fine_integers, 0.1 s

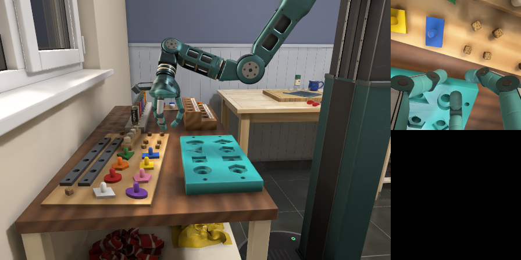R 522 -24 902, 0 1 -100, -33 -94 0, 30, tips 0 -23 153, 20 12 152, -20 12 152. Base. Camera 517 827 1154, -10 -95 -31, -99 11 1
52155,-2438,90191,-30929,5212,64,3001,0,-2319,15260,2023,1168,15249,-2024,1168,15249,0,0,0

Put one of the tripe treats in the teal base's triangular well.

54079,-3158,87076,-31279,2943,-76,2971,0,-2377,15268,1971,1145,15290,-1971,1145,15290,12,0,0
